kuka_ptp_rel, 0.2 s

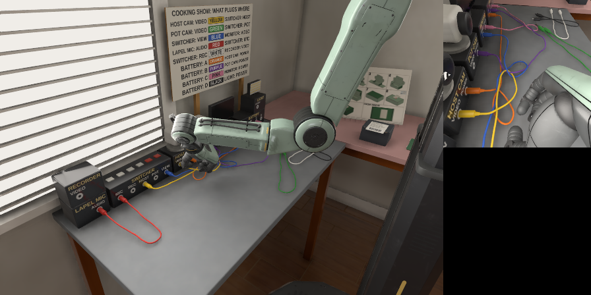R joints -22 9 83 -33 -97 148, 558 46 76, 48 -2 -87, -44 -87 -22, 10, tips 22 35 128, 23 77 130, 8 53 90, -14 48 80. Torso joints 805. Base. Camera 24 727 635, 46 -75 -48, -85 -53 1

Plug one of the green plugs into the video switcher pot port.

PTP_REL {A1 3.20, A2 -3.04, A3 3.34, A4 -1.32, A5 -1.98, A6 0.90}
GRIP(10.3)
